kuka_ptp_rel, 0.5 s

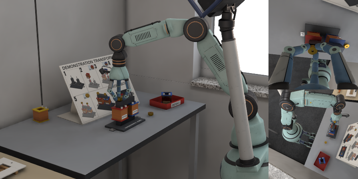R joints -15 16 80 -3 72 133, 504 125 143, 0 0 -100, -46 -89 0, 19, tips 0 -18 146, 14 6 145, -11 15 145. Torso joints 110. Base. Camera -475 1721 717, 47 -84 -28, -87 -49 -1

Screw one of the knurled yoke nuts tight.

PTP_REL {A1 -0.03, A2 0.05, A3 -0.17, A4 -0.10, A5 0.17, A6 4.32}
GRIP(4.0)
SET_thumb({thumb_x 1.0, thumb_y 0.0, thumb_z -0.1})
SET_index({index_x 1.7, index_y 3.9, index_z 2.8})
SET_middle({middle_x -2.1, middle_y -6.2, middle_z -1.1})
